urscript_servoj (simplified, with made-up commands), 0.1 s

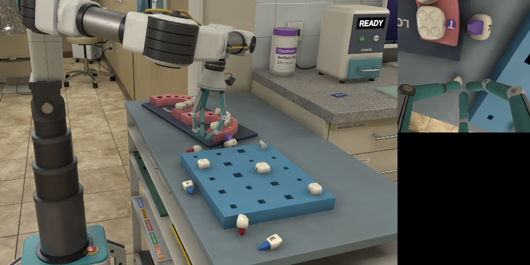R joints 84 55 -92 103 -92 91 -38, 440 -236 56, -16 -6 -99, -8 -99 7, 10, tips 0 -13 199, 9 5 199, -9 5 199. Torso joints 361. Base. Camera 66 -1328 527, 29 88 -37, 95 -31 2
servoj([1.4596, 0.9635, -1.6135, 1.7892, -1.6108, 1.5845, -0.6569])
rq_move(241)
set_thumb([0.000, -0.013, 0.199])
set_index([0.009, 0.005, 0.199])
set_middle([-0.009, 0.005, 0.199])
set_torso([0.361])
set_base([0.000, 0.000, 0.0000])

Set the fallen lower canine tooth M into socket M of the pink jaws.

servoj([1.4294, 0.9631, -1.5986, 1.7180, -1.5180, 1.6059, -1.1868])
rq_move(199)
set_thumb([0.000, -0.026, 0.199])
set_index([0.022, 0.013, 0.200])
set_middle([-0.021, 0.012, 0.199])
set_base([0.000, 0.000, 0.0001])
